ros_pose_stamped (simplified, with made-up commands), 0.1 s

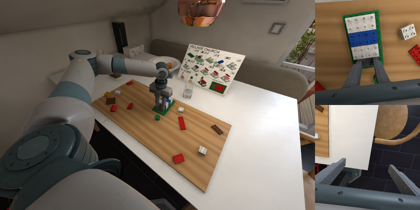R 420 -310 331, 0 0 -100, 0 -100 0, 128. L 559 379 33, 0 0 -100, 11 -99 0, 31. Base. Head 38 43. Camera 119 52 575, 57 45 -69, 62 -78 0
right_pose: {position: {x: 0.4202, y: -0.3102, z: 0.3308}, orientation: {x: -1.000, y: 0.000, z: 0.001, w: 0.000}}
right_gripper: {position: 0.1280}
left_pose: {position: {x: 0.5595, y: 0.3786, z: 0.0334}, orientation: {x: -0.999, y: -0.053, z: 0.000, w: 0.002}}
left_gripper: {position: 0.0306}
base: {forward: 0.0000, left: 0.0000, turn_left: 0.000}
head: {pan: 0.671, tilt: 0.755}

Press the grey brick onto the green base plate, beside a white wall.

right_pose: {position: {x: 0.4202, y: -0.3105, z: 0.3307}, orientation: {x: -1.000, y: 0.000, z: 0.002, w: 0.000}}
left_pose: {position: {x: 0.5596, y: 0.3781, z: 0.0334}, orientation: {x: -0.999, y: -0.053, z: 0.001, w: 0.002}}
left_gripper: {position: 0.0456}
